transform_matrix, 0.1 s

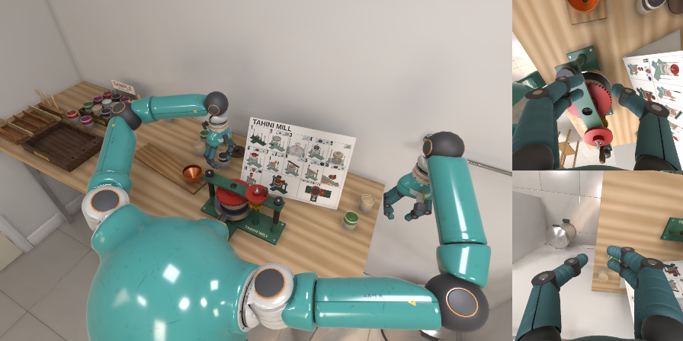R 399 -450 312, 0 0 -100, -15 99 0, 27, tips 0 -23 146, 12 21 146, -12 22 147. L 430 139 224, 0 0 -100, 94 -35 0, 41, tips 0 29 145, 12 -28 146, -12 -29 146. Base. Camera -187 -289 926, 64 30 -71, 45 -89 3
right matrix: -0.989 -0.150 0.003 0.399 -0.150 0.989 -0.003 -0.450 -0.003 -0.004 -1.000 0.312; gripper: 0.027; thumb: 0.000 -0.023 0.146; index: 0.012 0.021 0.146; middle: -0.012 0.022 0.147
left matrix: 0.347 0.938 0.001 0.430 0.938 -0.347 -0.004 0.139 -0.003 0.003 -1.000 0.224; gripper: 0.041; thumb: 0.000 0.029 0.145; index: 0.012 -0.028 0.146; middle: -0.012 -0.029 0.146
base: 0.000 0.000 0.000

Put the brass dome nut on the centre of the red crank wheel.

right matrix: -0.989 -0.150 0.003 0.399 -0.150 0.989 -0.004 -0.450 -0.002 -0.004 -1.000 0.312
left matrix: 0.371 0.928 0.003 0.445 0.928 -0.371 0.005 0.193 0.005 0.001 -1.000 0.207; thumb: 0.000 0.030 0.145
